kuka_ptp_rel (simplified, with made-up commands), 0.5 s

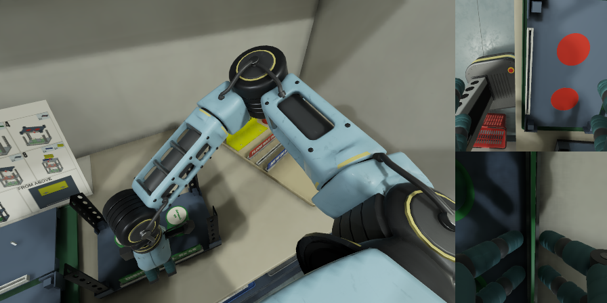R joints 100 20 -118 118 -93 63 111, 335 -30 906, 0 0 -100, -97 25 1, 13, tips 19 -14 131, 19 15 131, -19 14 131, -19 -13 131. L joints 95 101 -86 124 -81 97 14, 333 399 1056, -1 -9 -100, 99 -17 0, 112, tips 19 66 131, 19 -66 131, -19 -66 131, -19 66 131. Torso joints 741. Base. Head -39 46. Camera 115 -49 1442, 54 -44 -72, -63 -78 0

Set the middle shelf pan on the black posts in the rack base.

R: PTP_REL {A1 1.33, A2 0.68, A3 1.27, A4 0.84, A5 1.69, A6 1.14, A7 -0.42}
R: GRIP(16.3)
R: SET_index({index_x 0.0, index_y -2.1, index_z 0.0})
